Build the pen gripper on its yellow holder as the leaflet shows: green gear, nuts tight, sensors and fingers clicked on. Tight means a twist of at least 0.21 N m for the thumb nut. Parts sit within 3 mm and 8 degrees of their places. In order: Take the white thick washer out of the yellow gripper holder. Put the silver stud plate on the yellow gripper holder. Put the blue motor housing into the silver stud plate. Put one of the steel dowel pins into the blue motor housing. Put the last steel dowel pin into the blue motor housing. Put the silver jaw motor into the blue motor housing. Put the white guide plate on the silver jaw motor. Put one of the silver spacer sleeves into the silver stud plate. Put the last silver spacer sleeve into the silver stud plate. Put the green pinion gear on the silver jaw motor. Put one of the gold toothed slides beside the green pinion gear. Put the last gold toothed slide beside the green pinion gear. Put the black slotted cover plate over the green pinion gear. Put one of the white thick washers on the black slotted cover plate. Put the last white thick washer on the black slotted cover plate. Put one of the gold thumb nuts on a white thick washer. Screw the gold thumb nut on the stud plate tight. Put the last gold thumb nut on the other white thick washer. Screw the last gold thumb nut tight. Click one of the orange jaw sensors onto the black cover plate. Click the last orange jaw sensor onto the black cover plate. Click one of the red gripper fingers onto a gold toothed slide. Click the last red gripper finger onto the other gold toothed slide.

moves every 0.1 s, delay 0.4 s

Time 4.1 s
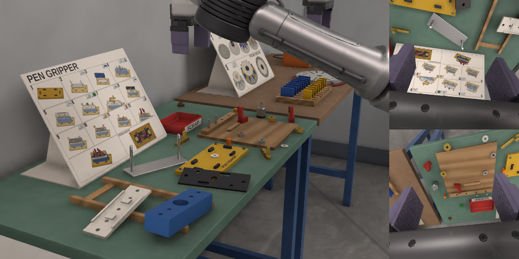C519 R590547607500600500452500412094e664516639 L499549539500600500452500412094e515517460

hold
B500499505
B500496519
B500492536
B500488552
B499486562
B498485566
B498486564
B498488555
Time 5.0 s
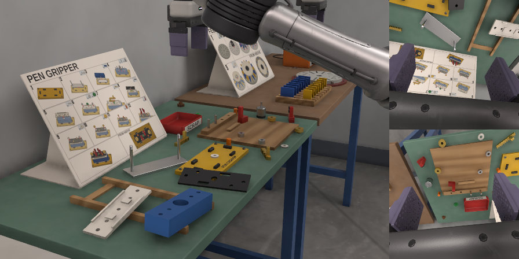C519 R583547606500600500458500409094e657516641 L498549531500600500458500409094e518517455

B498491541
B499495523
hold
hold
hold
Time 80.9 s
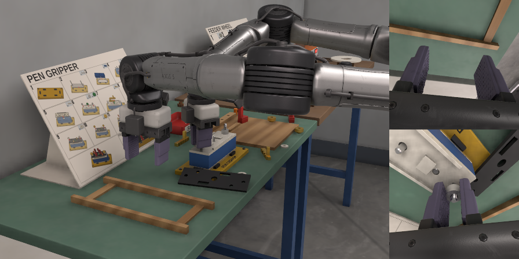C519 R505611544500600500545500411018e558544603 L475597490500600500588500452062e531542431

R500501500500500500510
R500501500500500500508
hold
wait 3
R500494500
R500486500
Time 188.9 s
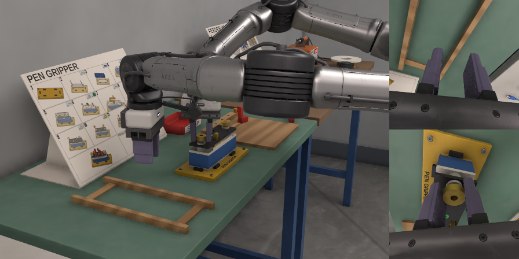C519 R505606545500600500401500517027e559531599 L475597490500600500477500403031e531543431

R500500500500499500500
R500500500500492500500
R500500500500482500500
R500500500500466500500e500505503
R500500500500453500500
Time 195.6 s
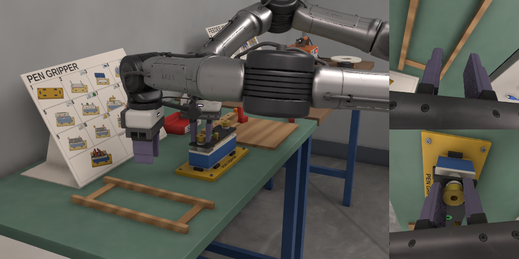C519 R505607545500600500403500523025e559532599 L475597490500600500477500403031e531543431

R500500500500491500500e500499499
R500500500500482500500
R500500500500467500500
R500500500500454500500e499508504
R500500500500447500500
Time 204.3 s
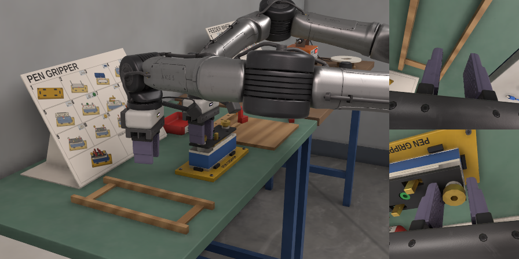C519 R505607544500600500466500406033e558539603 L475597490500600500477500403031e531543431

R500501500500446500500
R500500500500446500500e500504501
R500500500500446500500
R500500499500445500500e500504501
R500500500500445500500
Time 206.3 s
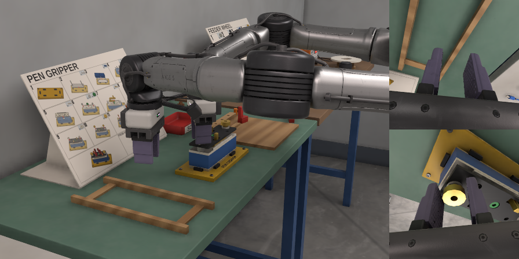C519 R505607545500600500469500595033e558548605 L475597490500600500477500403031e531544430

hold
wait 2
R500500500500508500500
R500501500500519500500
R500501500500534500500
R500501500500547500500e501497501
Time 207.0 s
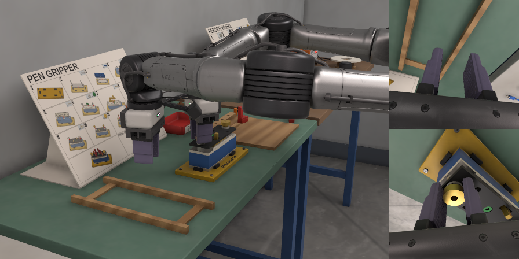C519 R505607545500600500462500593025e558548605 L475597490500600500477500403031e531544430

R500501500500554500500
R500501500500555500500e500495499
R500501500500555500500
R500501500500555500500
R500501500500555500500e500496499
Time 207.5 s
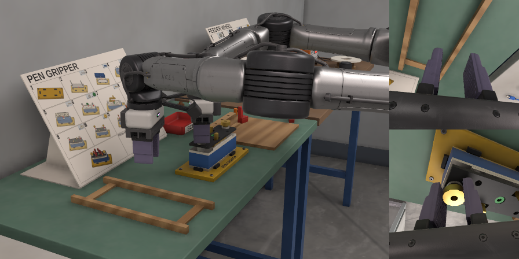C519 R505607545500600500507500600025e558548605 L475597490500600500477500403031e531543431

R500501500500555500500
R500501500500555500500e499494497
R500501500500555500500
R500501500500555500500
R500501500500555500500e500496499
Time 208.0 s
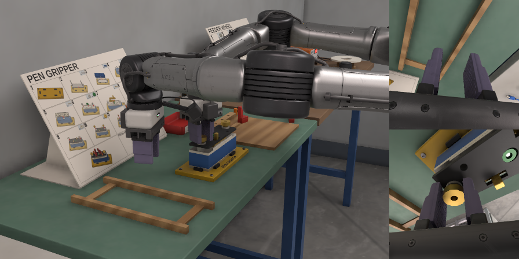C519 R505607545500600500587500549025e558546605 L475597490500600500477500403031e531543431

R500500500500555500500
R500500500500555500500e500494498
R500500500500555500500
R500500500500555500500e500492497
R500500500500555500500
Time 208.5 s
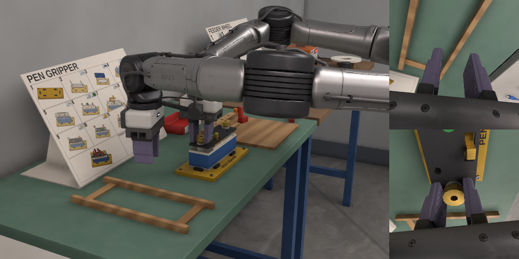C519 R505607545500600500584500445025e558543604 L475597490500600500477500403031e531543431

R500500500500555500500
R500500500500555499500e500493497
R500500500500555499500
R500500500500552500500
R500500500500549500500e500492496
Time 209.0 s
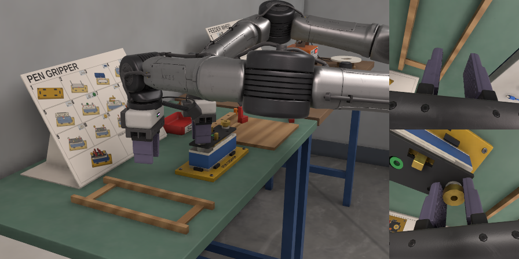C519 R505607545500600500510500400025e558541603 L475597490500600500477500403031e531543431

R500500500500545500500
R500500500500540500500
R500500500500535500500
R500500500500531500500e500494497
R500500500500526500500
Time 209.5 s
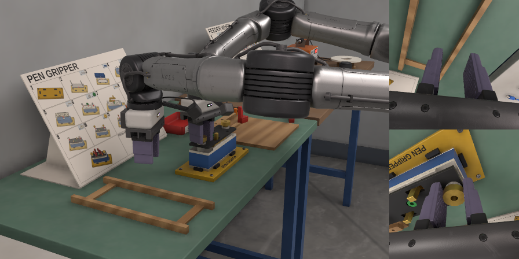C519 R505607545500600500424500435025e558537602 L475597490500600500477500403031e531543431

R500500500500521500500
R500500500500516500500
R500500500500512500500
R500500500500507500500
hold
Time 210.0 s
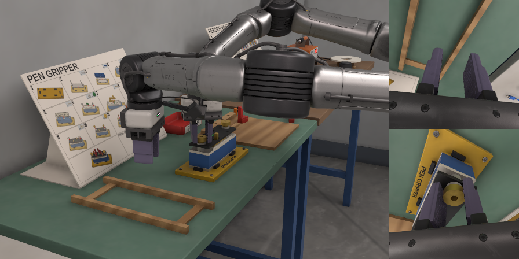C519 R505607545500600500400500493025e558534600 L475597490500600500477500403031e531543431

hold
R500500500500506500500
R500500500500510500500
R500500500500508500500
hold
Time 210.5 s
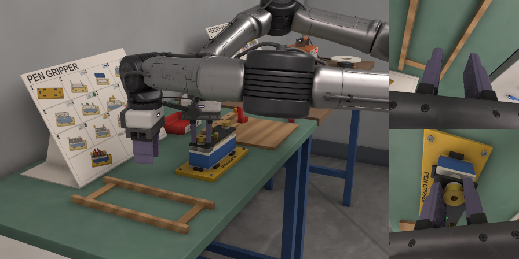C519 R505607545500600500400500506025e558534600 L475597490500600500477500403031e531543431

hold
R500500500500502500510
R500500500500501500508
hold
hold
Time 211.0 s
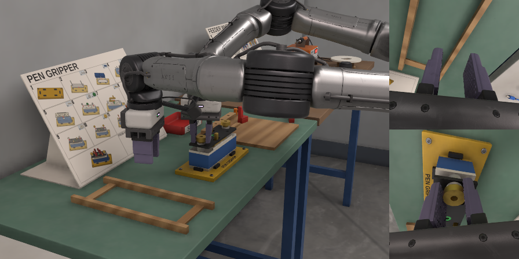C519 R505607544500600500401500514025e558534600 L475597490500600500477500403031e531543431

R500498500
R500491500
R500482501e504488501
R501474505e507483504
R503472512
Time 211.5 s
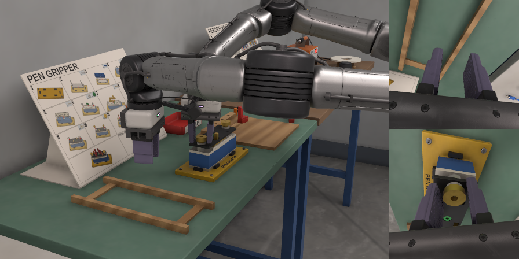C519 R505607545500600500401500515033e558534600 L475597490500600500477500403031e531543431

R507481527
R511494541500500499493
R514504550500499499500e521499538
R514506552
R513507552500499500500
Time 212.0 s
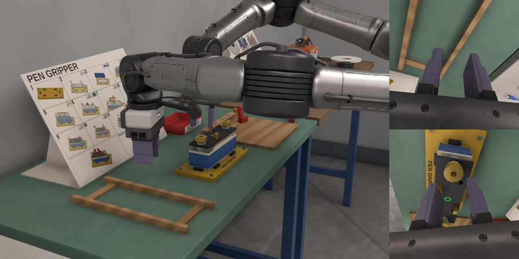C519 R506596548500600500401500515033e561528602 L475597490500600500477500403031e531543430

R514508553500499500500
R514507553e527505534
R514507553500499500500e528504531
R513507552e527506528
R513507552501499500500e528508527
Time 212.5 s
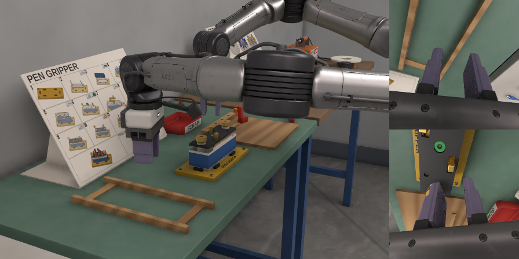C519 R513598574500600500401500514026e572528621 L475597490500600500477500403031e531543430

R514507552501498500500
R514507552e529518526
R514507553500499499500e531520525
R514507553e530515521
R514507552500499500500e527511517
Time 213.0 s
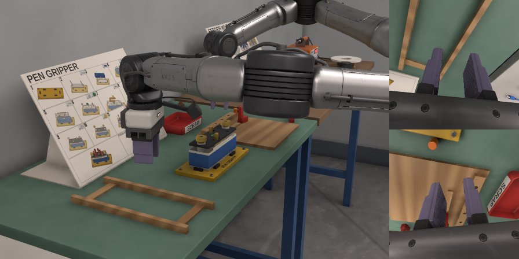C519 R520602601500600500401500512026e587531638 L475597490500600500477500403031e531543430

R513507552e525508514
R513507553500499500500
R514507553
R514507552501499500500
R514507551501499500500
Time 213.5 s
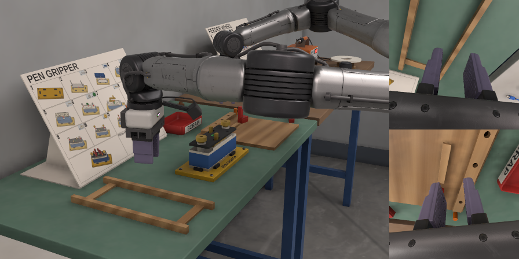C519 R528606629500600499400500509026e603539649 L475597490500600500477500403031e531543430

R513509550
R512511546500499500500
R508514531
R503517514
R500512503
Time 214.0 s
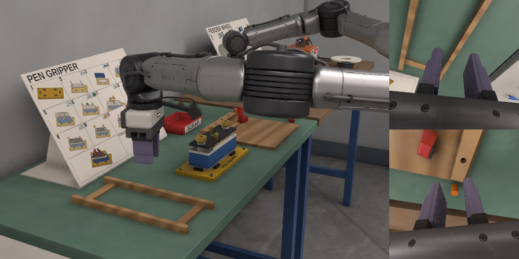C519 R536609656500600500400500508026e614544655 L475597490500600500477500403031e531543430

R500505500
hold
hold
R499507500
R498514500
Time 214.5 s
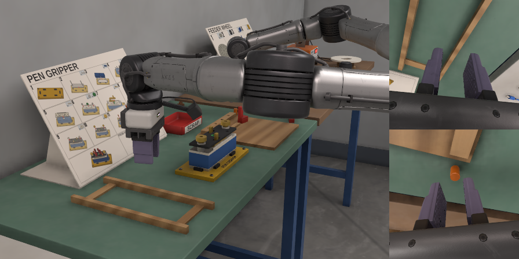C519 R538616667500600499400500507026e617548656 L475597490500600500477500403031e531543431

R498519500
R499519500
R500516500
R501510500
R500505500
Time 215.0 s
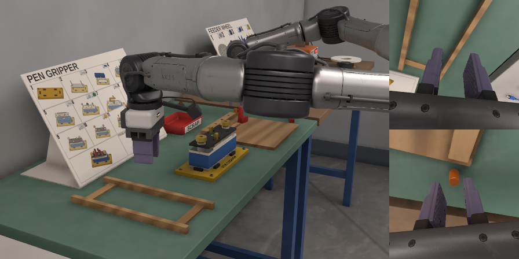C519 R538620667500600500400500507026e616549656 L475597490500600500477500403031e531543431

hold
hold
R500500500501499500481
hold
R500500500500500500500
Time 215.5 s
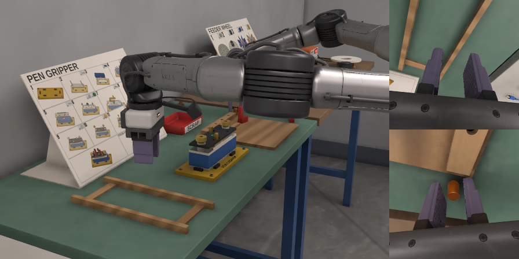C519 R538626667500600500400500507026e614552655 L475597490500600500477500403031e531543431

hold
hold
hold
R500498500
R500491500
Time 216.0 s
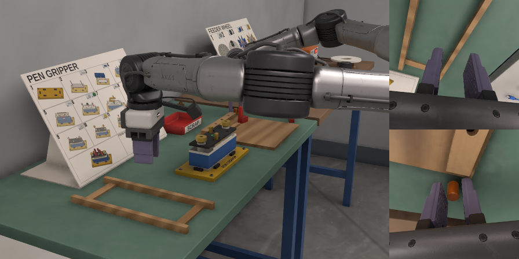C519 R538626667500600500400500506018e614552655 L475597490500600500477500403031e531543431

R500483500
R500477499
R499475496
R497475491
R495477483500499500500
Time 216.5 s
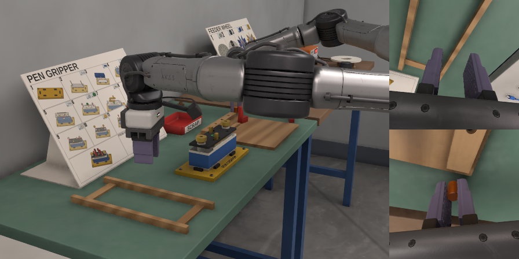C519 R538623667500600500400500506012e614552655 L475597490500600500477500403031e531543431

R491482470500498500500e493489497
R487487457
R485491450500498500500
R485492448499497500500
R485493447
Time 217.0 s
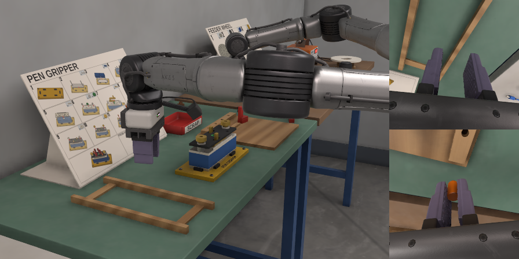C519 R537611662500600500400500506012e616548656 L475597490500600500477500403031e531543431

R485493447500498499500e475490488
R484493447500498500500e473489486
R484492448500497500500e474490485
R485493447e472493483
R485493447499498500500e471492481
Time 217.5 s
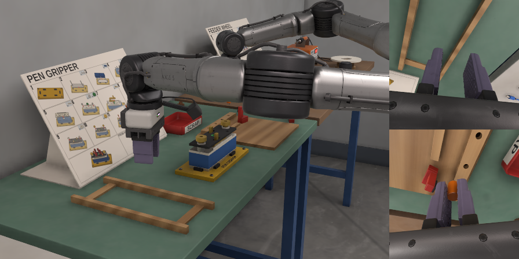C519 R528606633500600500400500501012e605543651 L475597490500600500477500403031e531543431

R485493447499497500500e469493478
R484493448e470492476
R485493448500498500500e470492474
R485492448500498500500e470493472
R485493447500497500500e470494469
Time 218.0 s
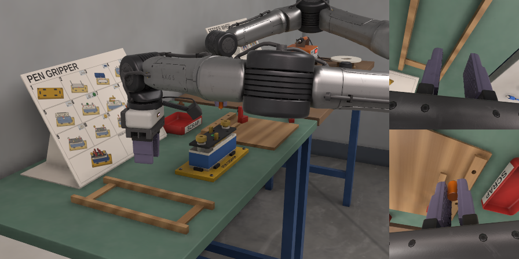C519 R520603608500600500400500498012e593539644 L475597490500600500477500403031e531543431

R484493447e471495467
R484493447500498501500e472495465
R485494448500497500500e474497464
R486498450e476500464
R487503455500498500500e479503466
